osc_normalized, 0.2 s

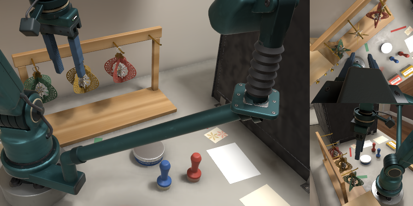R 140 -28 215, 15 -1 -99, 0 -100 1, 40. Camera -378 -377 578, 76 24 -60, 31 -95 2

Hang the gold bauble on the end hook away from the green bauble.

[0.047, 0.047, -0.079, 0.003, -0.021, 0.000, 0.00]
